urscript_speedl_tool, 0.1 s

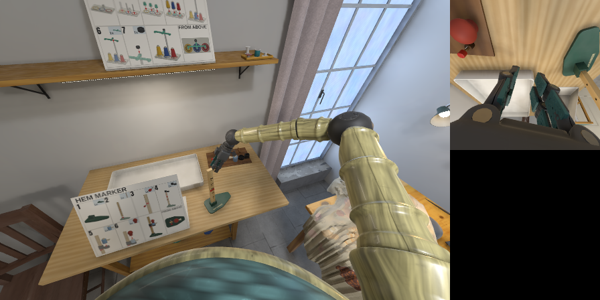R -63 697 610, -47 87 -15, 5 -14 -99, 34. Camera 820, 0 67 74, 100 0 0

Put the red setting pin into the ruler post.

speedl(in_tool([-0.054, -0.145, -0.004, 0.24, 0.39, 0.57]), a=5)
rq_move(179)
